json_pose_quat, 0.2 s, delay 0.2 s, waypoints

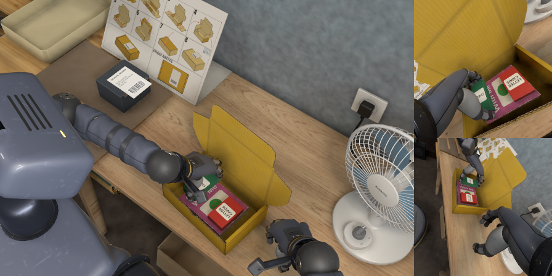R 390 -251 144, 0 0 -100, 64 77 0, 50, tips 15 14 124, 23 80 125, 7 79 125, -10 40 66, -21 39 59. L 447 9 70, 2 0 -100, -99 11 -2, 80, tips 15 -1 125, 21 -96 126, 4 -97 125, -12 -97 122, -28 -94 107. Base. Camera -30 -393 1116, 46 38 -80, 64 -77 1
{"right": {"position": [0.390, -0.251, 0.144], "rotation": [0.002, -0.342, -0.940, 0.001], "gripper": 0.050, "thumb": [0.015, 0.014, 0.124], "index": [0.023, 0.080, 0.125], "middle": [0.007, 0.079, 0.125], "ring": [-0.010, 0.040, 0.066], "little": [-0.021, 0.039, 0.059]}, "left": {"position": [0.447, 0.009, 0.070], "rotation": [0.007, -0.669, 0.744, -0.005], "gripper": 0.080, "thumb": [0.015, -0.001, 0.125], "index": [0.021, -0.096, 0.126], "middle": [0.004, -0.097, 0.125], "ring": [-0.012, -0.097, 0.122], "little": [-0.028, -0.094, 0.107]}, "base": [0.000, 0.000, 0.000]}

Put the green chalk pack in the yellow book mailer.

{"right": {"rotation": [-0.001, -0.336, -0.942, 0.000], "gripper": 0.051, "index": [0.023, 0.080, 0.126], "middle": [0.007, 0.079, 0.126], "ring": [-0.010, 0.041, 0.066], "little": [-0.022, 0.039, 0.059]}, "left": {"position": [0.448, 0.009, 0.045], "rotation": [0.008, -0.668, 0.744, -0.007], "gripper": 0.066, "thumb": [0.015, -0.019, 0.125], "index": [0.021, -0.089, 0.127], "middle": [0.004, -0.090, 0.125], "ring": [-0.012, -0.094, 0.122], "little": [-0.028, -0.093, 0.108]}, "base": [0.000, 0.000, 0.001]}
